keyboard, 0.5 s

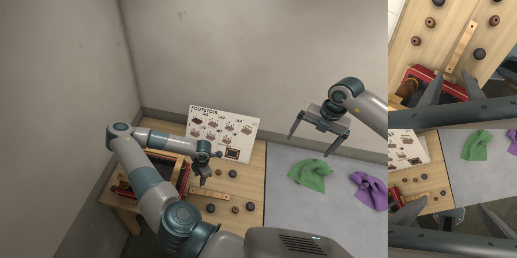R 450 660 488, 0 100 0, 82 0 -57, 128. L 56 1016 521, -1 100 -1, 42 0 -91, 48. Base. Camera 1176, 2 76 64, 100 -3 0

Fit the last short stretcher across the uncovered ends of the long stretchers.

L> d48 f72 s11 e21
